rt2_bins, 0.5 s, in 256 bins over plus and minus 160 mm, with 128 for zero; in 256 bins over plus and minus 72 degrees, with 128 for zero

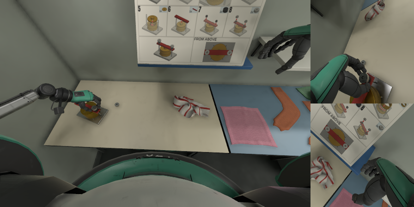R 418 -378 1193, 0 1 -100, 98 18 0, 65, tips 15 7 124, 21 86 126, 4 86 125, -13 87 122, -28 89 109. L 393 362 893, -1 1 -100, -60 80 1, 28, tips 17 -24 124, 24 -67 126, 5 -68 125, -10 -43 56, -22 -42 51. Base. Head 2 55. Camera 78 3 1430, 55 2 -83, 4 -100 0

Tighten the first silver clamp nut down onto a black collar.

0 128 128 128 128 128 128 83 128 128 128 128 128 128 128 128 128 128 128 128 128 128 128 127 126 128 127 128 184 177 127 128 128 128 126 128 129 127 128 128 130 133 128 129 132 128 128 128 128 128
